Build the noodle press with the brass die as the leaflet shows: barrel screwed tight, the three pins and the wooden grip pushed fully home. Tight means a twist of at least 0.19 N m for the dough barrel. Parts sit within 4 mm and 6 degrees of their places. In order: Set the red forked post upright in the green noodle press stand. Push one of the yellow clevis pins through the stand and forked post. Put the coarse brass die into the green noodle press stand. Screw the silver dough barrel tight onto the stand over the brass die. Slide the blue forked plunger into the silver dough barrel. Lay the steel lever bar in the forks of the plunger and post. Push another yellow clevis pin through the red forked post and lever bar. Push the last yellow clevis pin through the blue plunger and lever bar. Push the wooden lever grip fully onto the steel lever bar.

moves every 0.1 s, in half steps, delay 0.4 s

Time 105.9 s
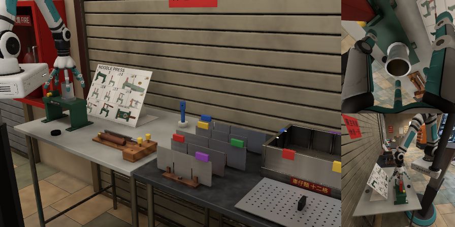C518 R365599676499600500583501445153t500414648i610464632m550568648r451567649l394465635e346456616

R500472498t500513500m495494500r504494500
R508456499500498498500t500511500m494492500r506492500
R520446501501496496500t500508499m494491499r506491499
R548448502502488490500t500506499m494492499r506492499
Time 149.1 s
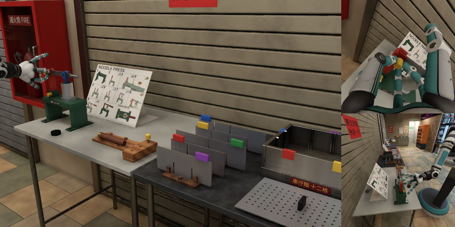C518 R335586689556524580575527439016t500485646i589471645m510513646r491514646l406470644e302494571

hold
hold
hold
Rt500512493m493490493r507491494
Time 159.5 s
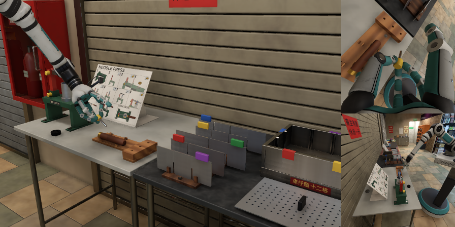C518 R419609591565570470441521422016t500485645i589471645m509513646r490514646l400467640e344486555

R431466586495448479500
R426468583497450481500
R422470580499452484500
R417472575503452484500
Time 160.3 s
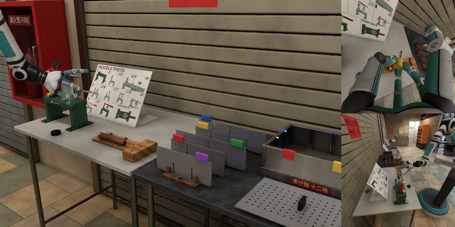C518 R388593632585541532526519405016t500485645i589471645m509513646r490514646l400467640e321480560

R400482551504456490500m488481486r513482487
R409484546503458492500
R428486545503464494500
R466492535501478496500
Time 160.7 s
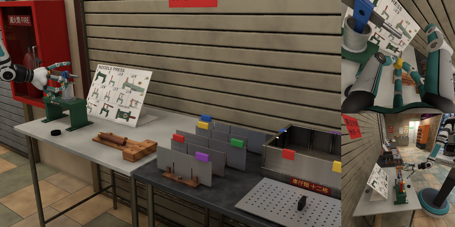C518 R366588647573533560559516421016t500485645i589471645m509513646r490514646l400467640e314478559

R500496526
R512498514
hold
R502498498
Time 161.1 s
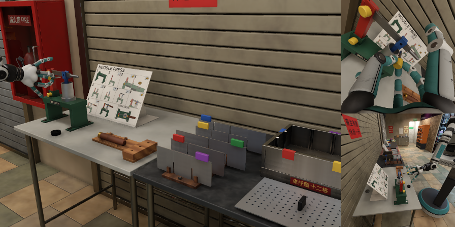C518 R350586658557529577577513438016t500485645i589471645m510513646r490514646l400467640e310478560

hold
hold
hold
hold
hold
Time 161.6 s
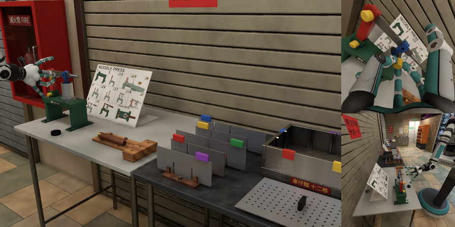C518 R352586660556529577578513438016t500485645i589471645m510513646r490514646l400467640e311479560

hold
R503498496
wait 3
R500498500502500500500
R504500503504502499500
R505500505505504497500
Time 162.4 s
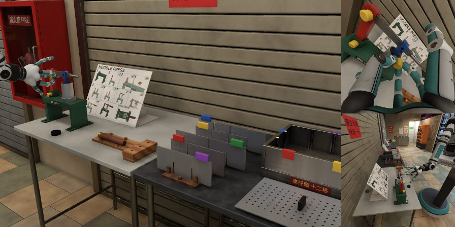C518 R352586660556529577578514438016t500485645i589471645m510513646r490514646l400467640e312479560

R505498507505506497500
R505498507
R505498507
R507496505
R507498505
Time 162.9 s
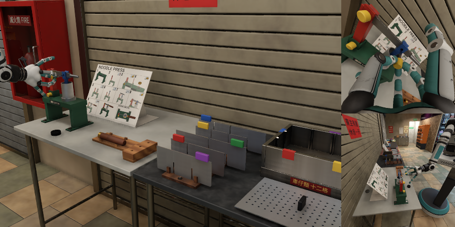C518 R353586661559526576576514436016t500485645i589471645m510513646r490514646l400467640e311481562

R505498505
R505498505
R507498507
R507498507
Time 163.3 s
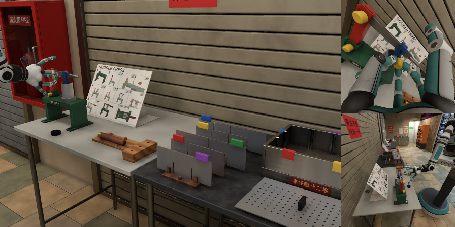C518 R355586663559526576576514436016t500485645i589471645m510513646r490514646l400467640e312482563

R507498505
R507498505
R507498505
R507498507
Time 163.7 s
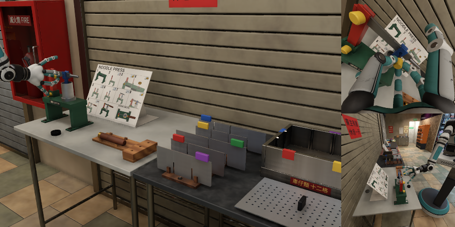C518 R356586665559526576576514436016t500485645i589471645m510513646r490514646l400467640e313483563

R507498507
R505498505
R505498505t500521486m487480485r512481486
R507498505
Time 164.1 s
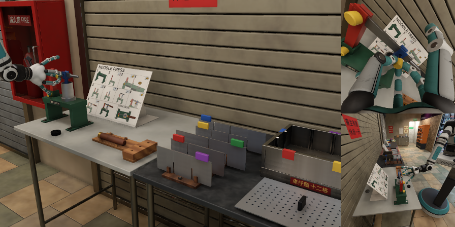C518 R358586667559525576576514436016t500485645i589471645m510513646r490514646l400467640e313484564

R507498507
R507498505
R507498505
R507498505
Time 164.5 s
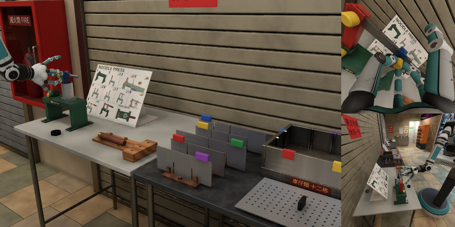C518 R359586669559525576576514436016t500485645i589471645m509513646r490513646l400467640e314485565

R505498505
hold
hold
hold
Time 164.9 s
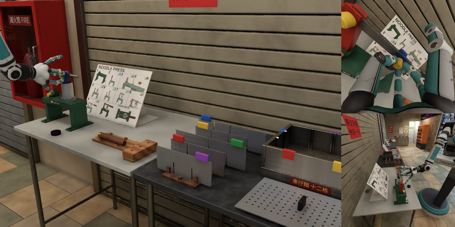C518 R360586671559525576576514436016t500484646i589471645m509513646r490513646l400467640e315486565

Rt500511494m493490494r506490494
Rt500499500m500499500r500499500
Rm500501500r500501500
Rm500501500r500501500
Rt500500499m500501499r500501499
Rr499501499
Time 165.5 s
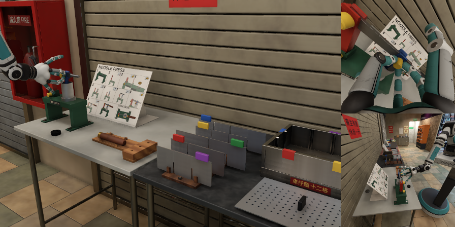C518 R361586671559525576576514436017t500484646i589471645m510513646r490513646l400467640e315486565

Rt500496500i502499499m503504500r497504500l499500499
Rt500490500i512496493m507509500r494507500l493498495
Rt500486501i513496492m510514501r493509501l490497492
Rt500488501i515495490r493510501
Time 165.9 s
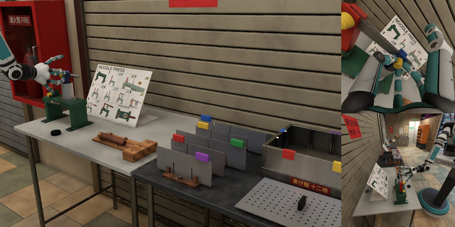C518 R360586671559525576576514436020t500482646i589471645m511514646r489515646l400467640e315486565

Ri512496492m504507501l493498494
Ri509497494m501502500l495498496
Ri507498494
hold
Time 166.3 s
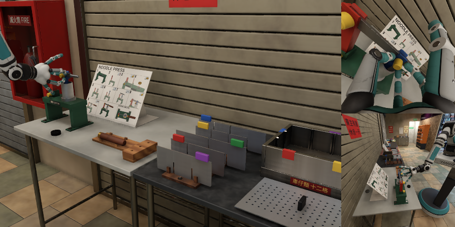C518 R361586671559526576576514436045t500469647i601467638m519525646r483524646l392465634e315486565

R495496491i503499497l499500499
R487496480i502499498l498500498
R485496465502504502500
R494496450505512507500i504498496l497499497
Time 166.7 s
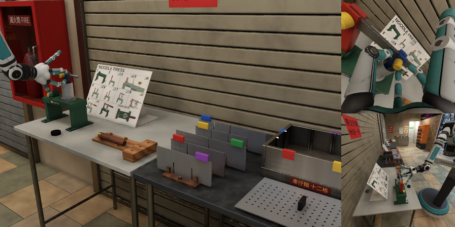C518 R361586671559526576576514436052t500466647i610465632m520527646r480528647l389464631e315486565

R518500440510524516500
R551508435514538525500i503499497
R577514436519548530500i501500499
R588518433521552532500
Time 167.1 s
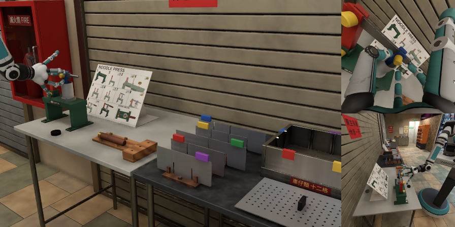C518 R359585666561526575574516435052t500466647i610464632m520527646r480528647l390464632e313483563

R591522428523556532500
R588522423528558529500
R582524420530560527500
R577526415530564527500
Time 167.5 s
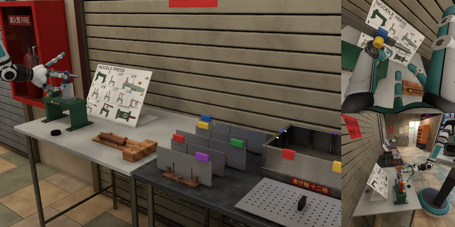C518 R374589649577532555541540418052t500466647i612464630m520527646r480528647l388464630e317482562

R571528412532566528500
R564532409537568524500
R557532412537570522500
R548532415537570520500
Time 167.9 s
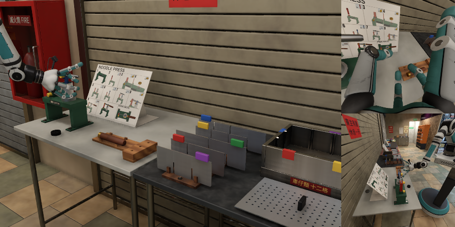C518 R393595631587542524492562422052t500466647i611464631m520527646r480528647l388464630e323483561

R541532422538570516500
R534532427538572514500
R527532434538572514500i502499498
R522532441537572512500
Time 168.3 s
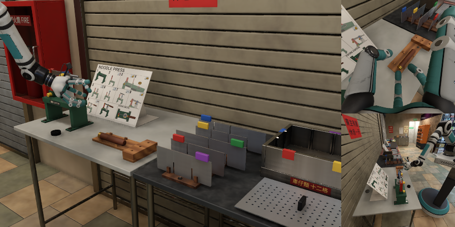C518 R405602613584554496451574454052t500466647i611464631m520527646r480528647l388464630e332485560

R520532451537572510500
R517532460537572508500
R515530470537572506500
R514530478537572506500
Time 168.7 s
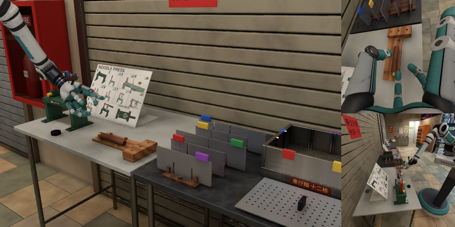C518 R412611595565569469432572518052t500466647i612463630m520527646r480528647l388464630e340488558

R516526490537572506500
R518524499536572506500
R523522510536572506500
R525522518537572506500
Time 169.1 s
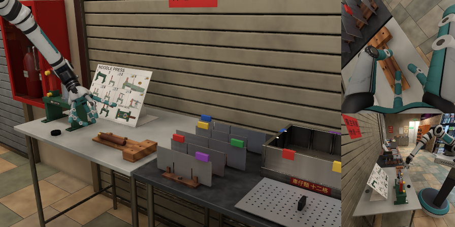C518 R415618589544581461450558564052t500466647i613463629m520527646r480528647l388464630e349492556

R532516528538572504500
R539512537537572506500
R544512542537568506500
R548514542536562506500
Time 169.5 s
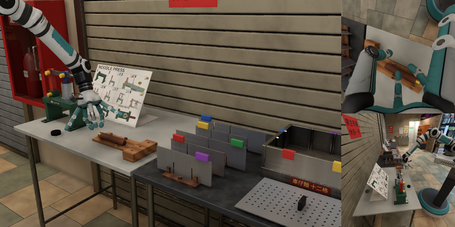C518 R420625591517594470501530595052t500466647i613463629m520527646r480528647l388464630e358498553

R539516535528548505500
R523520520516526503500
R509516510508510501500
R502508502504504499500
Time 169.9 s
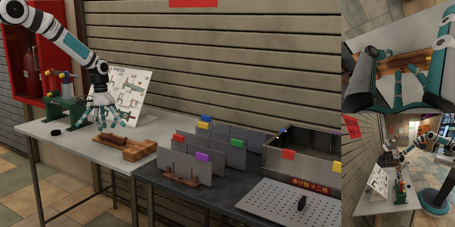C518 R428628600503599489545508589052t500466647i613463629m520527646r480528647l388464630e367507550

hold
hold
hold
hold
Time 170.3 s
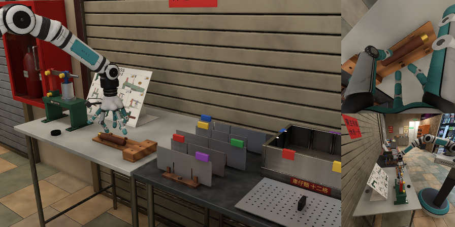C518 R433632605500600500562500579052t500466647i613463629m520527646r480528647l388464630e369512549

hold
hold
R496496497
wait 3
R496508497t500503500m499498500r502497500l499500499
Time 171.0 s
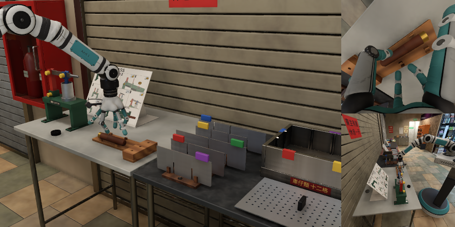C518 R433632605500600500561500579052t500466647i613463629m520527646r480528647l388464630e369512549

R496518497t500506498i499501501m498497499r503496498
R498528500t500502500i500501500m500499500r501499500
R498534500t500503499m499498499r502497499
R498532498t500507497i497501503m496494498r504494498l501500500
R496528497t500501500i500499500m499500500r500499500l498499498
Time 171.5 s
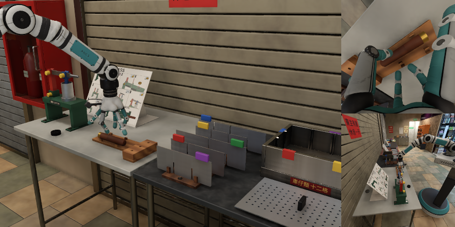C518 R433634604500600500561500579050t500467647i613463629m519527646r481527647l389464631e369513549

R498520498t500497501m500501501r499502501l496499496
R496516497l496499496
R498508498i501500499r499502501l496499496
hold
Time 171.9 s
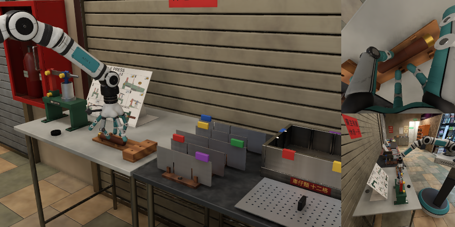C518 R433641605500600500561500579039t500474645i612464630m517523645r484522645l391465633e370519550

hold
hold
Rt500503500m498498500r502497500l498499498
Rt500506500m496495500r504494500
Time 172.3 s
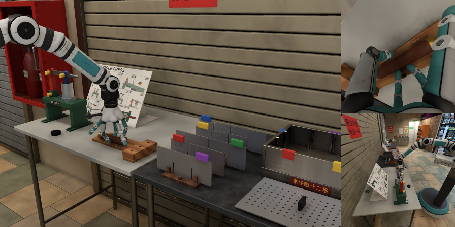C518 R433645605500600500561500579045t500469646i612463630m518525646r482525647l390465632e371521551

Rt500509500m495492500r506492500
Rm498496500r503495500
Rm497496500r503495500
Rt500504498m498496498r503496498
Rt500513493i499500501m492489494r508489493l501500500
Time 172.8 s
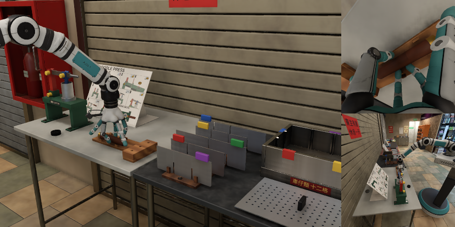C518 R433645605500600500561500579035t500475646i611464631m515521647r485521647l389464631e371521551

Rt500522486i496501503m488483488r512483487l504501503
R498490498t500524485i493502506m488482488r512481487l506502505
R498476498t500524485i493502505m491482489r509481489l505502504
R494456509504500499500i494502505m494482490r507481490l503501502
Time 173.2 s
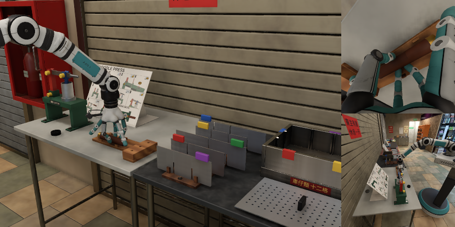C518 R433645605500600500561500579027t500477646i611464631m512518646r489518646l391465633e371521551

R492436527511500494500i494502505r506481490l502501501
R486428550519498483500i494502504m495482490r505481490
R476432573531498475500i497501502
R468434584537498470500i498501501m496481490r505480490l497499498
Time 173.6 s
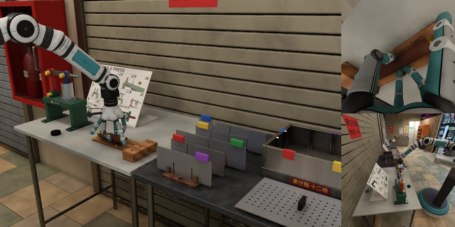C518 R433638607501600503561497579025t500478646i603466637m509517645r491517645l401468640e370517550

R465428579540498468500i497501502r504480490
R463422567537500470500
R461422552535500471500
R463428541532500475500m497481490r503480489
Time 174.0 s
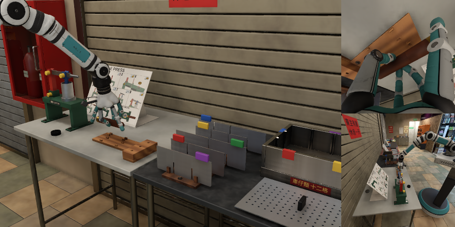C518 R429625621518596522558471576025t500478646i599468641m509517645r491517645l404469643e362500551

R467434529528500480500
R464432522525500482500m498480490r502479489
R454422521530500479500
R446418518532500479500m498481491r501480491
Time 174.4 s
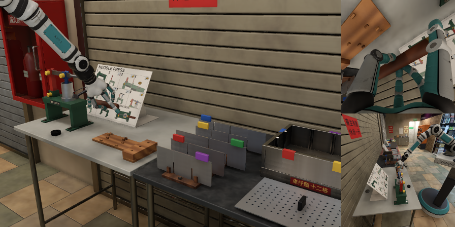C518 R420607636539578548547438563024t500478646i596469643m509517645r491517645l403469642e351486550

R442426517527500482500
R451448516518500487500
R465476517509500493500m499481491r500480490
R480492513
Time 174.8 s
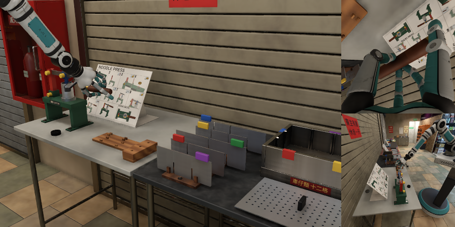C518 R412592640549562562537421549024t500477646i596469643m510516645r491516645l403469642e342476546

Rm500481491
R496498499t500525484m501481491r499480491
hold
hold
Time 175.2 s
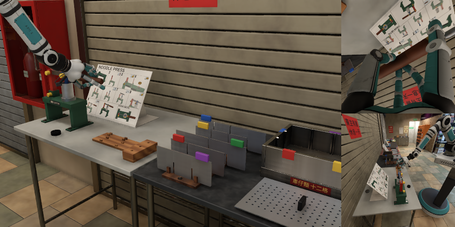C518 R404585644552553567532415542024t500477646i596469643m510516645r491516645l403469642e337473546

Rm502481492r498480491
hold
Rt500526484r497480492
hold
R496496497
R494494499m503481492r496480492
R492494501
